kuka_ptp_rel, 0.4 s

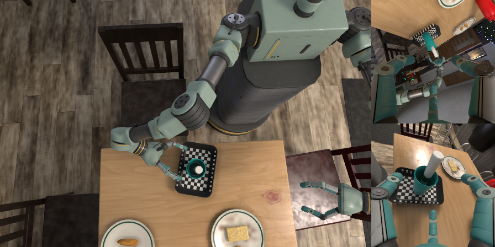R joints 108 25 125 74 37 136 72, 502 -455 952, 40 74 -54, 86 -50 -6, 120, tips 0 -74 147, 60 35 147, -52 30 146. L joints 87 15 -62 46 -90 103 -8, 622 -14 1070, -15 -83 -53, 98 -17 -1, 84, tips 0 50 147, 43 -25 147, -43 -25 147. Torso joints 311. Camera 528 -414 1865, -21 1 -98, 5 100 0

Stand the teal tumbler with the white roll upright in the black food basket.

R: PTP_REL {A1 1.12, A2 0.66, A3 -0.43, A4 -0.50, A5 -1.43, A6 0.58, A7 0.11}
R: GRIP(119.4)
L: GRIP(84.1)
